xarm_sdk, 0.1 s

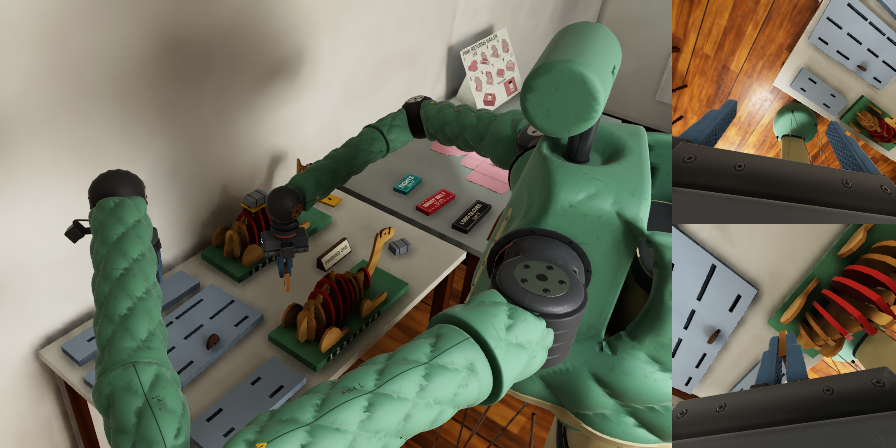R 647 -176 207, 0 1 -100, -83 -56 0, 7. L 718 308 512, 0 0 -100, 0 -100 0, 110. Base. Camera 155 990 1296, 24 -77 -59, -94 -33 4
right.set_servo_cartesian([646.9, -176.1, 206.9, -179.7, 0.2, -56.0])
right.set_gripper_position(56)
left.set_servo_cartesian([718.2, 308.1, 512.3, 180.0, 0.1, 0.0])
left.set_gripper_position(850)
base.move(0.0, 0.0, 0.0)

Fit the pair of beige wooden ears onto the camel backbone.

right.set_servo_cartesian([612.9, -231.9, 218.8, -180.2, 0.5, -46.6])
right.set_gripper_position(0)
left.set_servo_cartesian([717.9, 307.6, 512.6, 180.0, 0.1, 0.0])
base.move(0.1, 0.1, 0.0)
